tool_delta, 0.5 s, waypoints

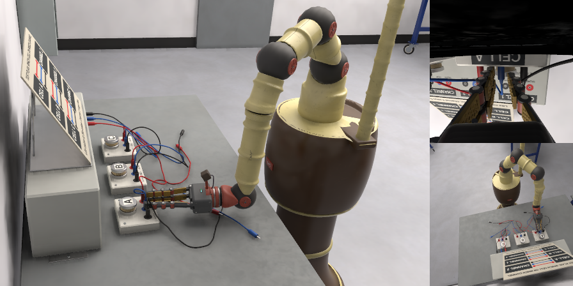R -124 857 1190, -99 8 -11, 11 2 -99, 23. Base. Camera 1736, 4 48 88, 100 -8 0

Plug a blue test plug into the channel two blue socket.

R454499441516517507507
